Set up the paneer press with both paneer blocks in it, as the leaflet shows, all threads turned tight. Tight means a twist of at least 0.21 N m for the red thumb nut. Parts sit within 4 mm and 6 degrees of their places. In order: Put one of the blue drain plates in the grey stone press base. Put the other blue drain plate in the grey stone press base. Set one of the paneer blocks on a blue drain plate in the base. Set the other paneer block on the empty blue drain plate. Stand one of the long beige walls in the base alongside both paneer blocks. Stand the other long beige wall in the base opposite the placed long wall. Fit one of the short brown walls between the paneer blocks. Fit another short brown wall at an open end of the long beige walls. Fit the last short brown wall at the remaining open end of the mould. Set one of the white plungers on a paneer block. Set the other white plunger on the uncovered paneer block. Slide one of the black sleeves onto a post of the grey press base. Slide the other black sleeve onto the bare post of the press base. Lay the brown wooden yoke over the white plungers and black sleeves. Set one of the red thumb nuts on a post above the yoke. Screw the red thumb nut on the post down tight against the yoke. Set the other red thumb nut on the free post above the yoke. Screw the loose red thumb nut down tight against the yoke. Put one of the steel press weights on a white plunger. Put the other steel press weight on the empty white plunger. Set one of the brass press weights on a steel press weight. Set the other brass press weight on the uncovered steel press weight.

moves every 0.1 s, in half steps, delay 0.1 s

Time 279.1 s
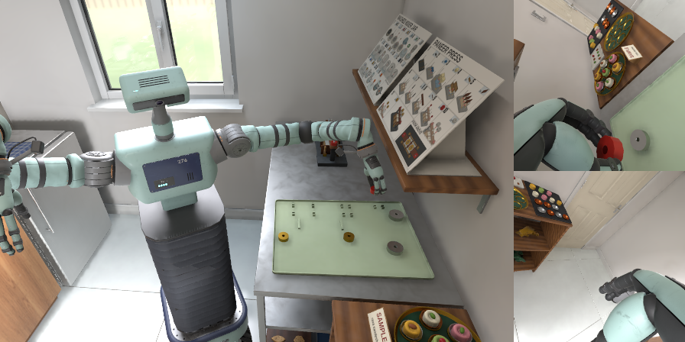C535 R378608364500600500535500406081t513490603i518589604m503590605e316607415 L591664456524597506475500597022t513479604i521445606m505444605e545651535

Lm500508497 B488509529
B483512539
Lt502483495i498510497 B479515549
B475517558
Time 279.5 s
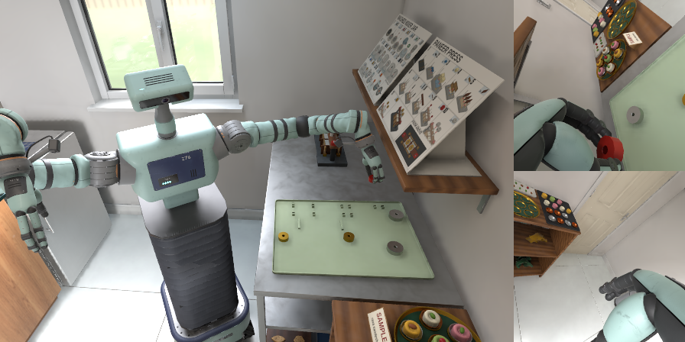C535 R390609367500600501543501410081t513490603i518589604m503590605e325607413 L595664476523597508467500594023t513479604i521445606m506444605e543651552

B472519565
B470520570
B469521574
B468521575
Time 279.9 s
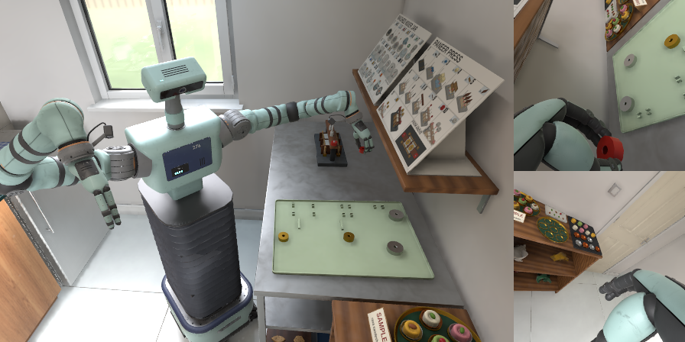C535 R420608380499600500560501420081t513490603i518589604m503590605e346607411 L600665527521597512449500586023t513479604i520445606m506444605e534651590

Lt502481495 B467521575
B468520573
B471519568
B474518562
